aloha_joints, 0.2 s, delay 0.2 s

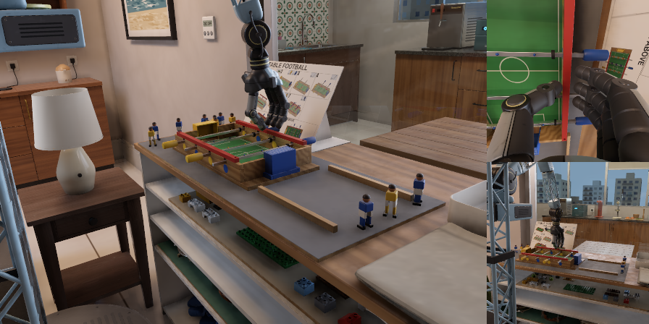R joints -5 56 -6 107 24 11 -24, 728 7 108, 11 0 -99, 99 5 11, 18, tips 0 -22 175, 30 20 178, 0 20 178, -30 20 178. Torso joints 730. Base. Camera 53 -1098 420, 44 84 -32, 88 -48 -6
[-0.088, 0.973, -0.099, 1.862, 0.420, 0.199, -0.421, 0.12, 0.000, -0.022, 0.175, 0.030, 0.020, 0.178, 0.000, 0.020, 0.178, -0.030, 0.020, 0.178, 0.730, 0.000, 0.000, 0.000]

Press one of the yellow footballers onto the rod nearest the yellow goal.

[-0.108, 0.928, -0.123, 1.881, 0.435, 0.231, -0.429, 0.15, 0.000, -0.024, 0.176, 0.030, 0.022, 0.178, 0.000, 0.022, 0.178, -0.030, 0.021, 0.178, 0.731, 0.000, 0.000, 0.000]
